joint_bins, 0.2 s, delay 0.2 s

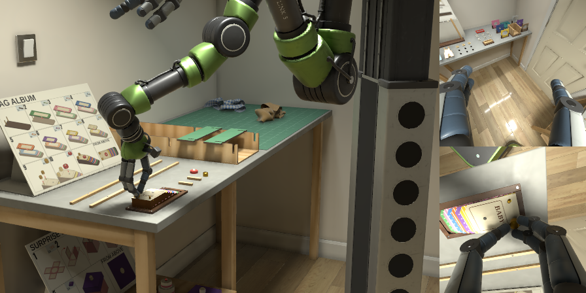R joints -18 27 40 -22 -100 -31, 518 -124 53, 1 0 -100, 61 79 0, 5, tips 0 -13 144, 12 15 146, -12 4 143. L joints 43 3 142 57 -98 82, 489 419 523, 76 31 -57, 38 -92 1, 126, tips 0 75 145, 12 -74 147, -12 -74 147. Torso joints 824. Base. Camera 447 1435 547, -9 -97 -24, -100 10 0

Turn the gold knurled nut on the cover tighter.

128 126 132 128 126 127 24 128 127 127 128 128 128 128 130 128 128 128 128 128 128 128 255 128 128 128 128 128 128 128 128 128 128 128 128 128
